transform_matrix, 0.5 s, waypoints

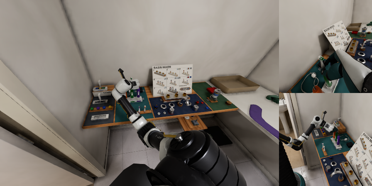R 571 -470 189, 69 -26 -68, -31 -95 5, 0, tips 18 36 124, 18 58 126, 6 45 63, -10 43 56, -22 42 51. Base. Head -44 39. Camera 64 -64 636, 55 -54 -64, -69 -72 1
matrix: 0.657 -0.306 0.688 0.571 -0.170 -0.950 -0.261 -0.470 0.734 0.055 -0.677 0.189; gripper: 0.000; thumb: 0.018 0.036 0.124; index: 0.018 0.058 0.126; middle: 0.006 0.045 0.063; ring: -0.010 0.043 0.056; little: -0.022 0.042 0.051
base: 0.000 0.000 0.000
head: -0.767 0.680

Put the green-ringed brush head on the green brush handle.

matrix: 0.670 -0.296 0.680 0.570 -0.158 -0.953 -0.260 -0.471 0.725 0.067 -0.686 0.178; thumb: 0.021 0.059 0.114; index: 0.020 0.035 0.115; little: -0.021 0.042 0.051
head: -0.765 0.680
